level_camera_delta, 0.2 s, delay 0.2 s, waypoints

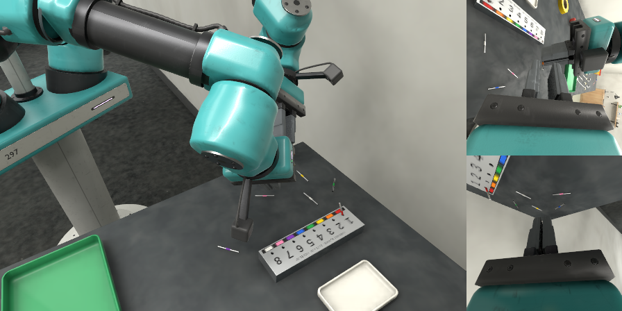R 42 368 384, 29 84 45, -96 22 20, 2. L 61 333 447, -6 50 -86, -63 -69 -35, 17. Camera 467, -4 64 77, 100 6 0

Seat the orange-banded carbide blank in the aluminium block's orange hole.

R499501500500500500498 L500505490
